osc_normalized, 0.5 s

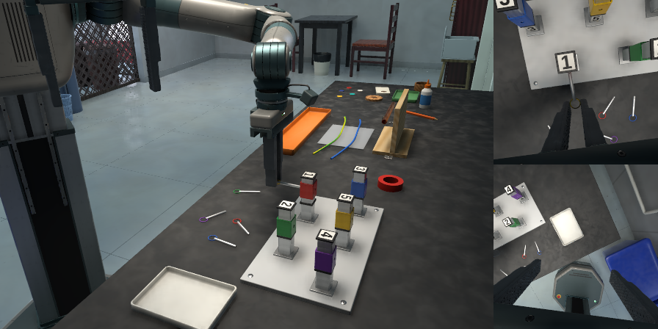R 598 116 365, 0 0 -100, 0 -100 0, 128. L 517 453 96, 1 1 -100, 57 -82 0, 19. Camera 1206 5 505, -80 44 -41, 49 87 -3

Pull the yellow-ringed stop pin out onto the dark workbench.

[0.006, 0.006, -0.003, 0.000, 0.000, 0.000, -1.00, -0.002, -0.001, -0.002, 0.000, 0.000, 0.000, 0.99]
